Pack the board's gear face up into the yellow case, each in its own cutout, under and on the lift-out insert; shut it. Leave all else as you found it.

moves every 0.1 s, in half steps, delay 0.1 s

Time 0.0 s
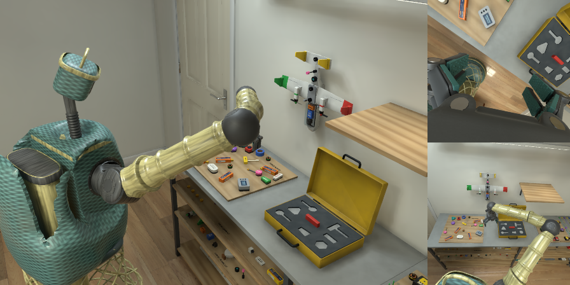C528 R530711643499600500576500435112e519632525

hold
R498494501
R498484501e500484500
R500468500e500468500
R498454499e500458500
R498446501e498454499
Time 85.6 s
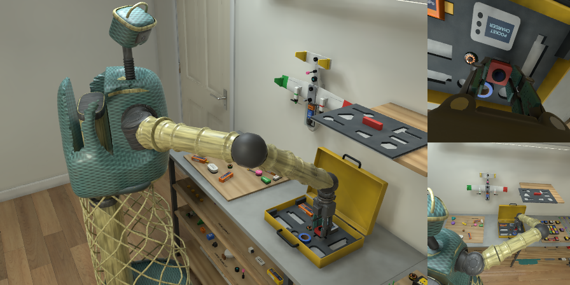C528 R610783588500600500550500413041e527657533

R498522501
R498518501e504516501
R500510500
hold
hold
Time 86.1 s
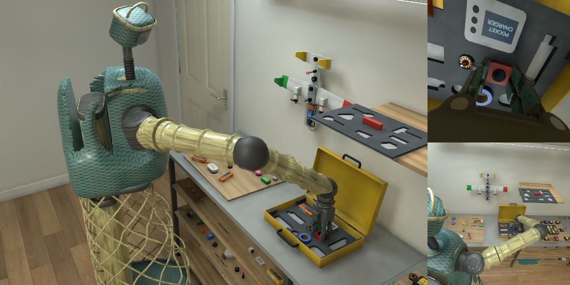C528 R610788588500600500550500413041e528661534

hold
R499500502498500499513
hold
hold
hold
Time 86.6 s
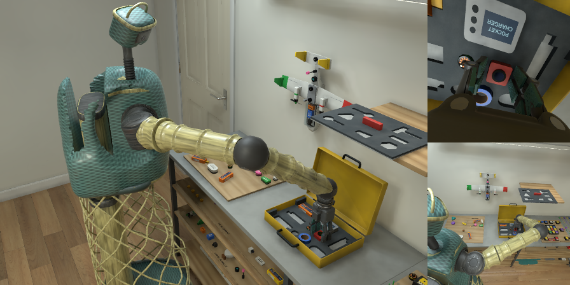C528 R610789588500600500550500413054e528660535

R498488501
R498468501
R496450505
R490436514
R479436523e482470484
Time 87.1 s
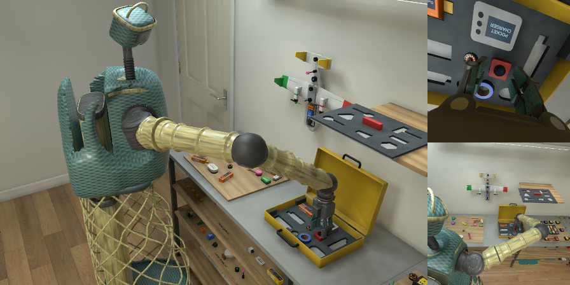C528 R609781589501600500550500414054e527657533

R469442537499496502500
R459456551499494502500
R448464566500494500500
R437476576500494500500e498476506
R431484580501494502500e504486509
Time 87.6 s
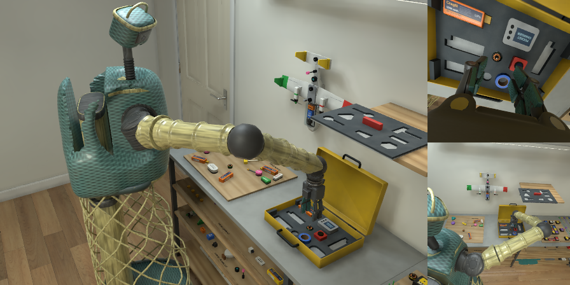C528 R598768601501600500553499416054e523648532

R431492582501494502500e511486520
R431496582500494500500e515482527
R430500584500494500500e518482532
R430500586502492501500e521488535
R430500586501492502500e524488540
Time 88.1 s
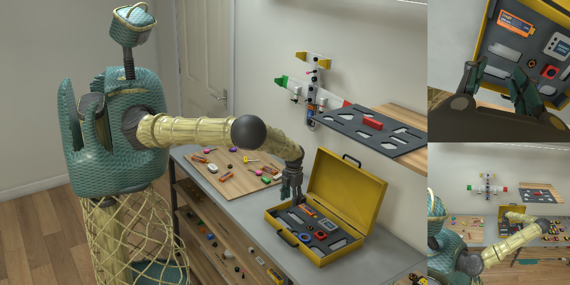C528 R580767623501600499558499419054e526643537

R430498584501494502500e526486547
R430500584500494500500e527486551
R430500584500492500500e528488554
R430500584502492501500e529488560
R430498584502494501500e528488562
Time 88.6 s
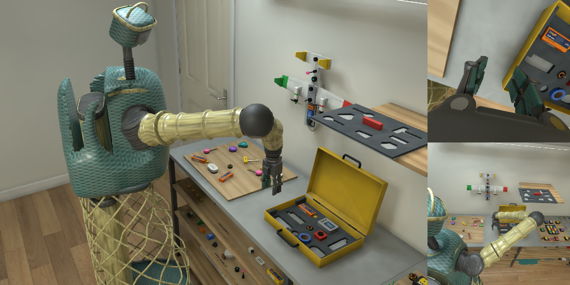C528 R561767646501600499564499423054e533639551

R431500582501494502500e529494566
R431500582499494502500e530496571
R430498584500494500500e528496577
R430500584502492501500e527496580
R428500584502492501500e525500586
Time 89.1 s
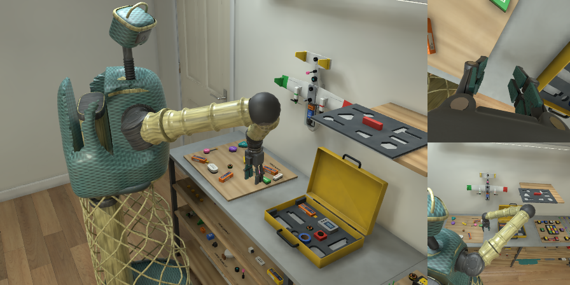C528 R542767668500600499568499427054e541637570

R430500584502494501500e522500590
R431500582502494501500e519502588
R434502579500494500500e518504592
R440504572500494500500e515510585
R446506566502494501500
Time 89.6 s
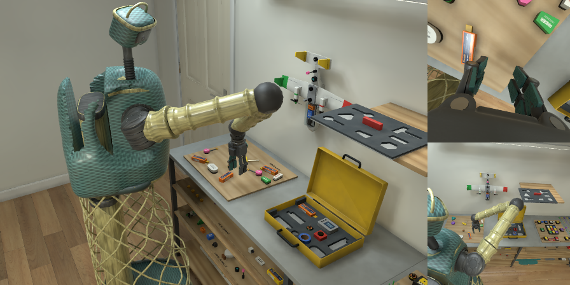C528 R523767690501600499572499431054e547636595

R453508555
R460508547501496502500
R468512539e503514547
R475514528500498500500e504518537
R482516520
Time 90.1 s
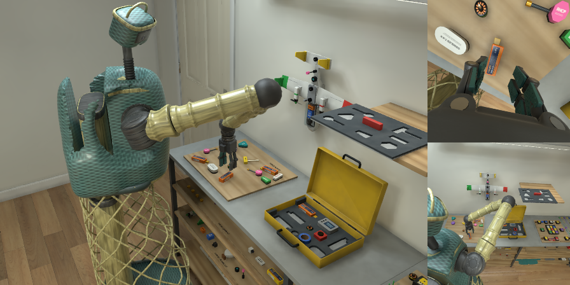C528 R512770703500600500575500434054e549639614

R488516513
R492514508
R497506503
hold
hold
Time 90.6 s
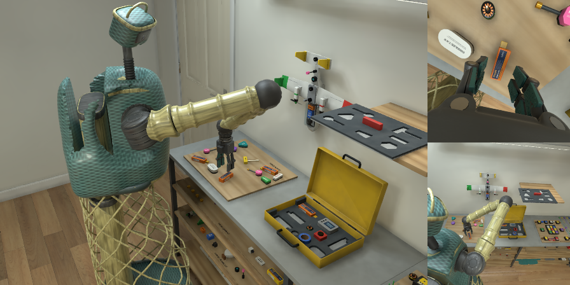C528 R510773705500600500575500434054e550642619

R501522496500502500493
R502544494
R503552497e511540505
R502546499
R499538498
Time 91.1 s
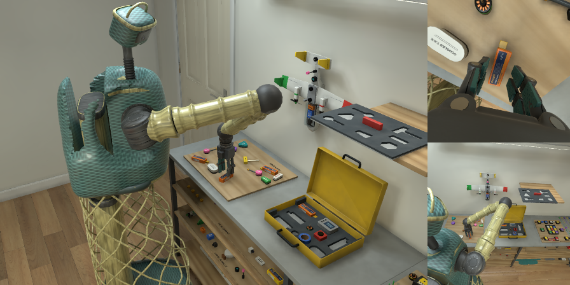C528 R511782705500600500574500433047e551647620

R498526499
R499512502
hold
hold
hold
R500498500500500500460
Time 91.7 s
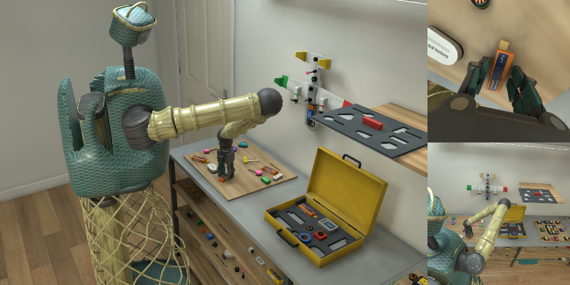C528 R511787704500600500574500433047e552652622

R500500500500500500460
R500500500500500500460
R500500500500500500470
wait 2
R500490500
R502470499
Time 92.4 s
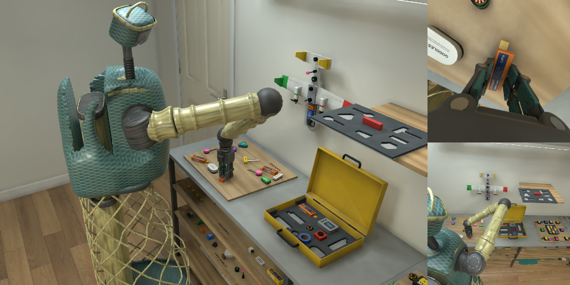C528 R511786704500600500574500433030e552651622

R509456490e496468470
R516452480e494468455
R529460464500502500500
R545466450500504500500
R555474439500504500500e492474417
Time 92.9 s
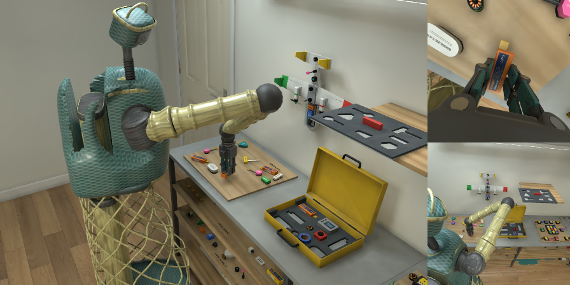C528 R514777700500600500574500433030e550644613

R562482428500506500500e490484404
R570490422500506500500e486488404
R573496419498506499500e484490404
R573496419498506499500e481496412
R571498418498506499500e478496415
